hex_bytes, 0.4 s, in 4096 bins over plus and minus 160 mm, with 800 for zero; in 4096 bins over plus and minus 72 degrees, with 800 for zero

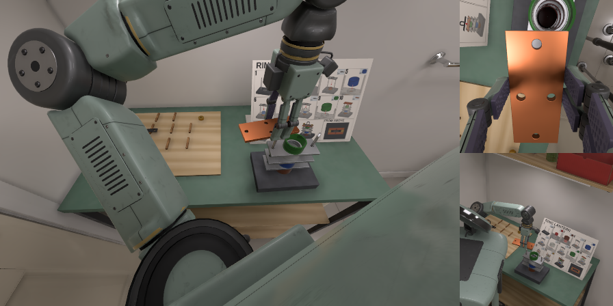R 110 250 288, -2 100 3, 24 3 -97, 58. Base. Head -27 52. Camera 481, 0 79 62, 100 0 0

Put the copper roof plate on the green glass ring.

B778BA8577D280E8E99C4800800800800800
